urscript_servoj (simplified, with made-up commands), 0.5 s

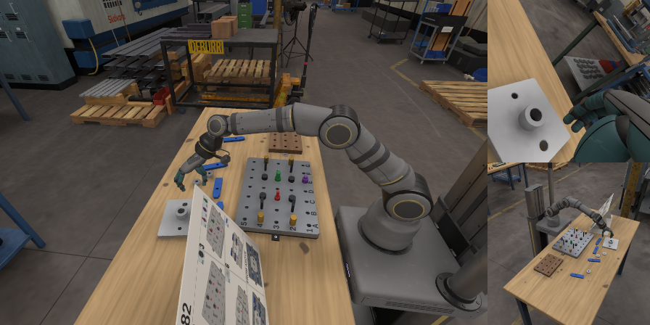R joints 13 43 4 62 26 47 -49, 654 -39 110, 0 0 -100, 90 43 0, 53, tips 13 7 104, 18 72 105, 3 73 105. Torso joints 506. Base. Camera 418 493 633, 11 -78 -61, -99 -13 -1
servoj([0.2350, 0.7567, 0.0731, 1.0740, 0.4451, 0.8209, -0.8612])
rq_move(87)
set_thumb([0.013, 0.007, 0.104])
set_index([0.018, 0.072, 0.105])
set_middle([0.003, 0.073, 0.105])
set_torso([0.506])
set_base([0.000, 0.000, 0.0000])

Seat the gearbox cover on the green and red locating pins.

set_thumb([0.013, 0.006, 0.104])
set_base([0.010, 0.012, -0.0002])
